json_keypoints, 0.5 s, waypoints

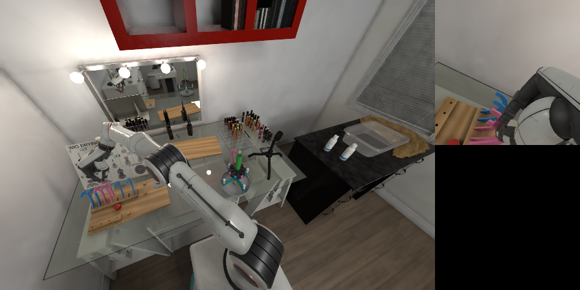R 632 557 212, -14 8 -99, 8 99 7, 0, tips 23 57 176, 27 77 178, 9 64 89, -14 61 80, -31 60 72. Base. Camera 20 131 873, 68 -25 -69, -34 -94 0
{"arm": {"points": [649.4, 546.8, 330.6, 631.5, 546.8, 211.6, 633.1, 566.7, 213.0], "thumb": [23.0, 57.3, 175.5], "index": [26.6, 76.6, 177.6], "middle": [9.0, 64.4, 88.7], "ring": [-14.2, 61.1, 79.7], "little": [-31.4, 59.6, 72.1]}, "base": [0.0, 0.0, 0.000]}

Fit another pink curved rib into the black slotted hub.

{"arm": {"points": [648.6, 545.8, 429.7, 630.6, 546.8, 310.6, 633.0, 566.6, 312.1], "thumb": [28.0, 84.3, 163.5], "index": [28.0, 49.7, 165.1], "middle": [9.0, 64.5, 88.7], "ring": [-14.4, 61.5, 79.4], "little": [-30.9, 59.6, 72.1]}, "base": [0.0, 0.1, 0.000]}
